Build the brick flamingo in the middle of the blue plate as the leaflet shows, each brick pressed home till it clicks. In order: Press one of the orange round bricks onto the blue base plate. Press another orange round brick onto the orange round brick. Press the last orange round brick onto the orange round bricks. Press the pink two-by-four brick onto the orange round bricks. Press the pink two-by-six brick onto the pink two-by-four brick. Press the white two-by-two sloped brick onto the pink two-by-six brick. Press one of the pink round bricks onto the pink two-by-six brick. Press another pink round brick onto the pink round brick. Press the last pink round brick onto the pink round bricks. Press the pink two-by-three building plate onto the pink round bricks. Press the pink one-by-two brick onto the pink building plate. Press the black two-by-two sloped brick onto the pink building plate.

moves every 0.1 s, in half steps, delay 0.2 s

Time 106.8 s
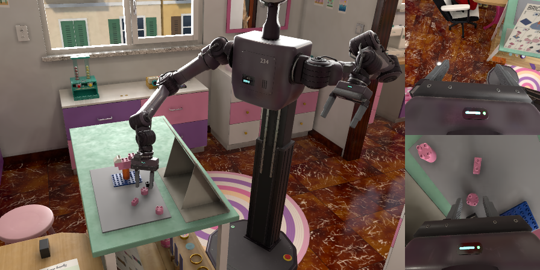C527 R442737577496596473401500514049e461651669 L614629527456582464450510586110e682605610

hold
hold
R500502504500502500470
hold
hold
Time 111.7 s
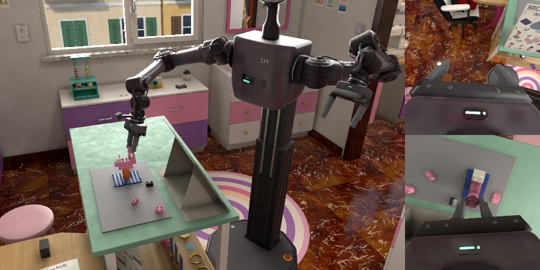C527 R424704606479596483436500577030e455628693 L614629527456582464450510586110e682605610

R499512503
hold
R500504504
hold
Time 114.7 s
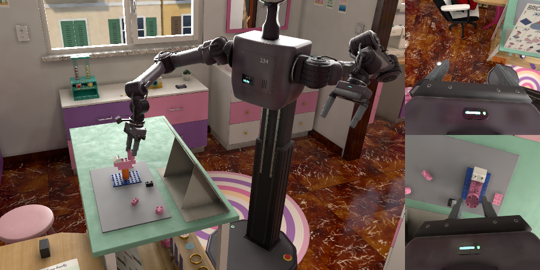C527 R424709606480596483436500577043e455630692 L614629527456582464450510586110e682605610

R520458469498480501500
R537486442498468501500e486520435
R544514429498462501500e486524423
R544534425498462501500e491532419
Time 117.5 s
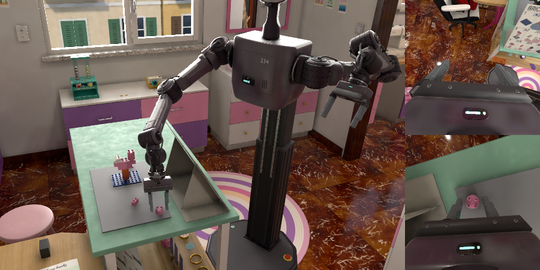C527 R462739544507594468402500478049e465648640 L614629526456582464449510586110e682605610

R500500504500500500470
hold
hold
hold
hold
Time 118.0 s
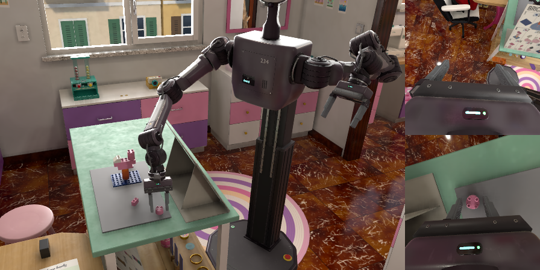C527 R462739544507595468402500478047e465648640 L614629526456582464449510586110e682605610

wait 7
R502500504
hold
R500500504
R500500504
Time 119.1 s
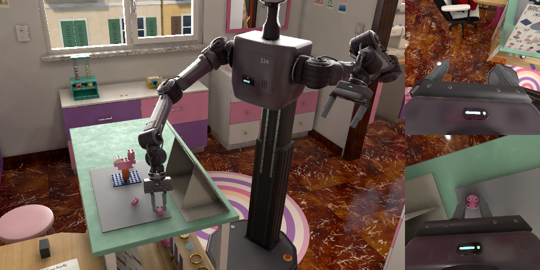C527 R462739544507595468402500478030e465648640 L614629526456582464449510586110e682605610

hold
R500496504500502500500
R496474509500504500500
R492450518499508498500
R482442534499520498500
R472446549500530500500
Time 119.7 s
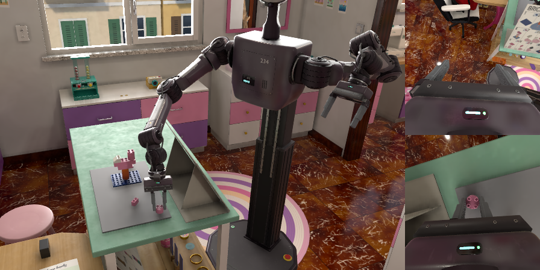C527 R461735545506595468402500481030e462646643 L614629526456582464449510586110e682605610

R465454557500534500500
R462460561500536500500
R463464563502536499500
R462464564501536497500
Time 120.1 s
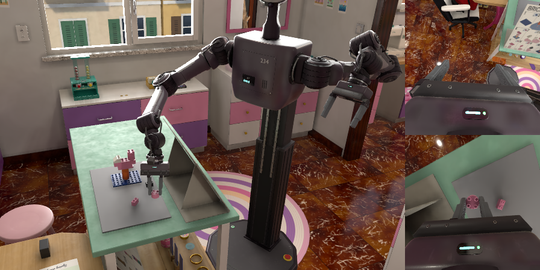C527 R456724554500594467400500500030e458644654 L614628527456582464449510586110e682605610

R462466564499536498500
R462466565500536500500
R462466565500536500500
R460464565500536500500
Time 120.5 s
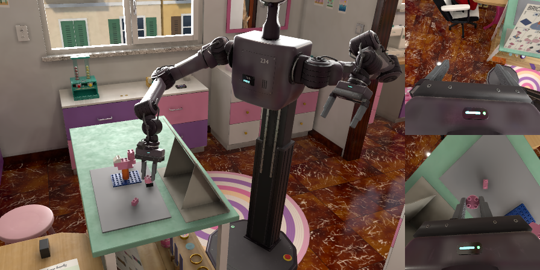C527 R446714569490594469405500531030e454639670 L614629527456582464450510586110e682605610

R461466566500536500500
R462466565502536499500
R462466565502536499500
R461466566500536500500
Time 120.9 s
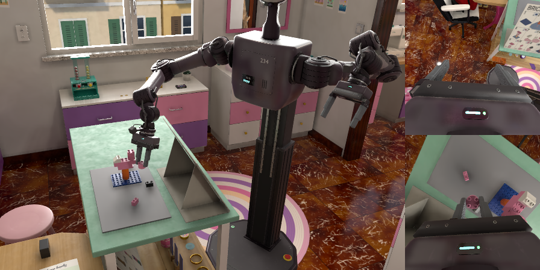C527 R438706583482594473417500556030e453634681 L614629527456582464450510586110e682605610

R462468568500536500500
R462472568499536498500
R462490565499532498500e496480505
R466508559502528499500e496486500
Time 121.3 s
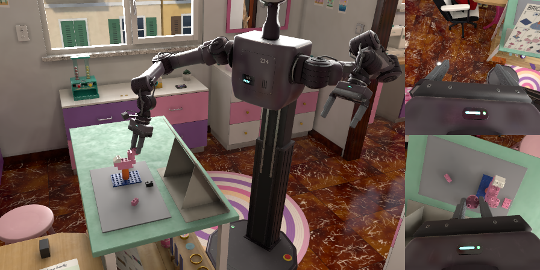C527 R429697597475594479436500577030e453628690 L614629527456582464450510586110e682605610

R480518538500518500500
R494522514500506500500
R498516505
R500510504
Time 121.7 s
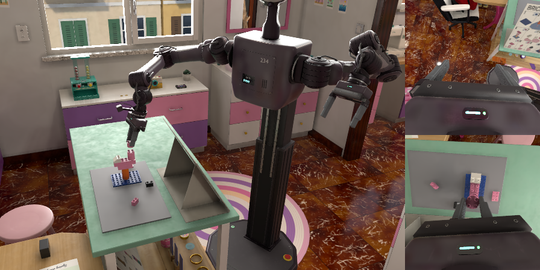C527 R424698606472595483450500586030e454624694 L614629527456582464450510586110e682605610

hold
R500504504
hold
hold
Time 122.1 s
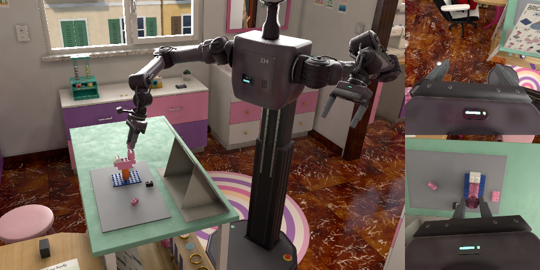C527 R424699606472595484450500586030e454624694 L614629527456582464450510586110e682605610

hold
hold
hold
R498506505
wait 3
R499512503
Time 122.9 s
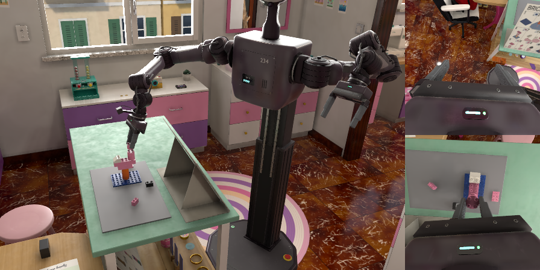C527 R424700606472595484450500586030e454624694 L614629527456582464450510586110e682605610

R499518503
R499518503
R499512503
hold
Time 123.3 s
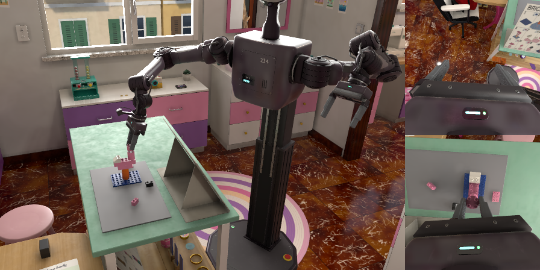C527 R423702606472595484450500586030e454625693 L614629527456582464450510586110e682605610

hold
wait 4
R498506505
R498508505501500497500
R498510505
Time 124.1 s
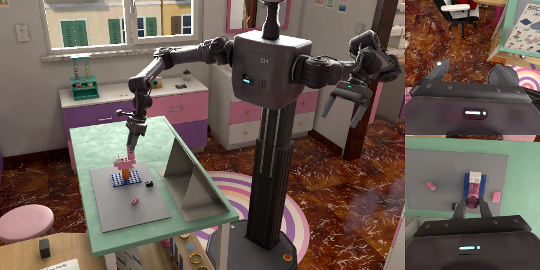C527 R423703606472595484450500586030e454625693 L614629527456582464450510586110e682605610

R497510504
R497514504
R498516505
R498518505
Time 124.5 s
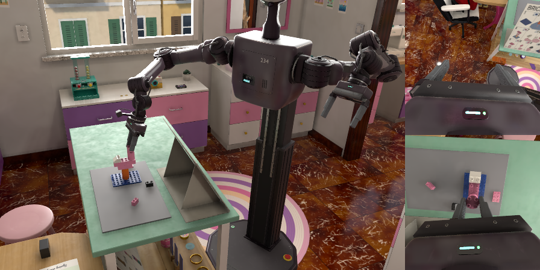C527 R423703606473595484450500586030e454626693 L614629527456582464450510586110e682605610

R496520505
hold
R497516506
hold
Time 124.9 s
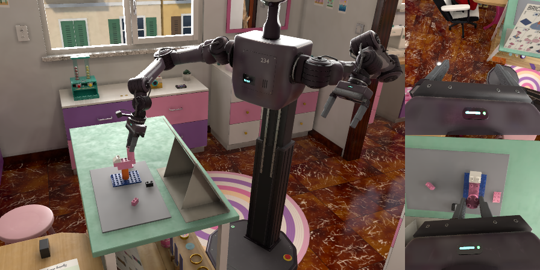C527 R423704606473595484450500586030e454626692 L614629527456582464450510586110e682605610

hold
R498512505
R498508505502500499513
R498506505
R500504504500500500500
hold
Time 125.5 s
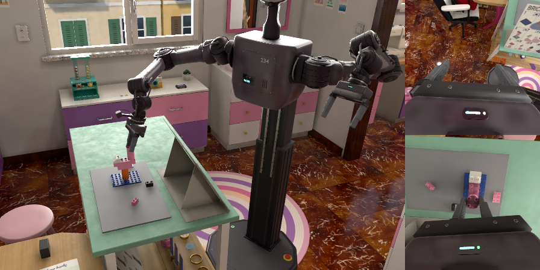C527 R423704606473595484449500586030e454626692 L614629527456582464450510586110e682605610

hold
hold
hold
hold
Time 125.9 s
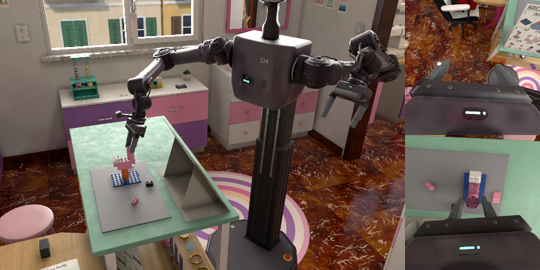C527 R423704606473595484449500586043e454626692 L614629527456582464450510586110e682605610

R498476505499502498506
R495452512
R485454540501504497500
R475476568503508494500
R469508582503508494500
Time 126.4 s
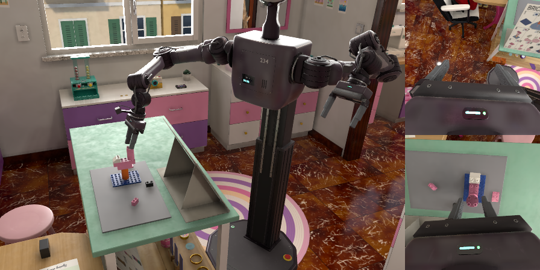C527 R422697607473595484450500587048e454622695 L614629527456582464450510586110e682605610

R469542582503508494500
R472568571502508492500
R478582557502508492500
R488592536502508492500
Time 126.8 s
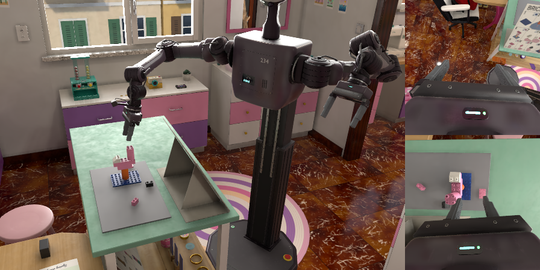C527 R416700624477597489456500590049e457618703 L614629527456582464450510586110e682605610

R495598521503508494500
R501594511503508494500
R503584505502506495500
R502562504501504497500
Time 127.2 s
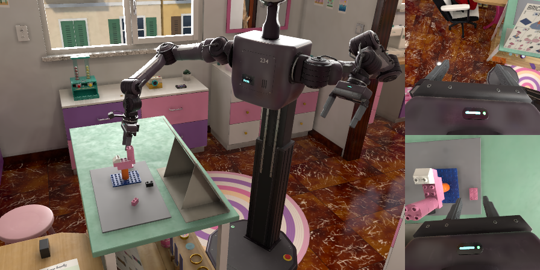C527 R413720630482598492461500592049e457625699 L613629527456582464450510586110e682605610

R500542504
R500522504500502500500
hold
hold
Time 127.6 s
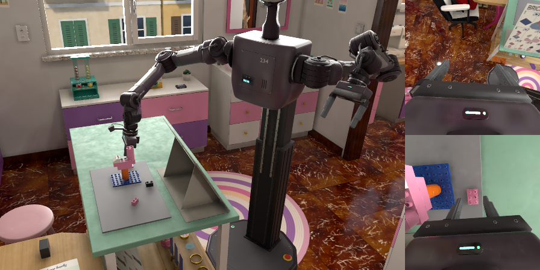C527 R414732631484598494464500593049e457630695 L614629527456582464450510586110e682605610

hold
hold
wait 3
R499522503
R499538503
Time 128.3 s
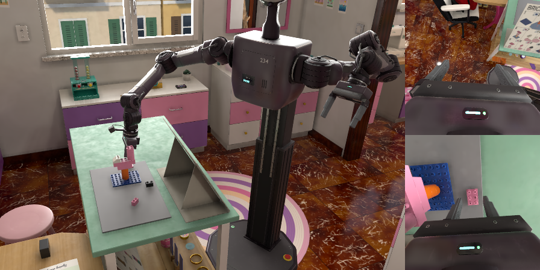C527 R413732631484598494464500593049e457630695 L614629527456582464450510586110e682605610

R499542503
R498536501
R499522503
hold
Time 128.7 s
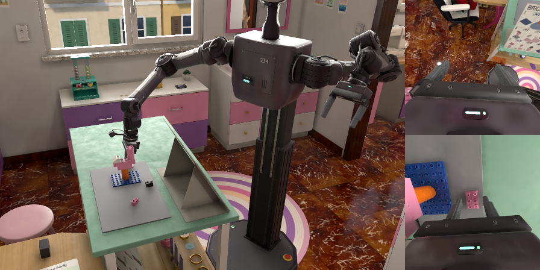C527 R413739630484598494464500593049e457634693 L614629527456582464450510586110e682605610

R500504504
hold
hold
hold
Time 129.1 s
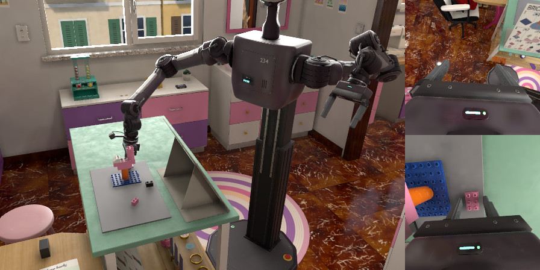C527 R413740631484598494464500593049e457635693 L614629527456582464450510586110e682605610

R501506502
R501508502500500500470
hold
hold
hold
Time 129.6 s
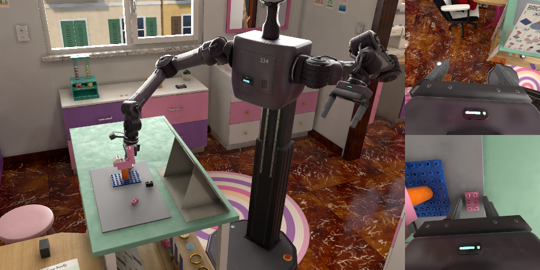C527 R413741631484598494464500593049e457635692 L614629527456582464450510586110e682605610

hold
hold
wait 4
R501474502
R501442502
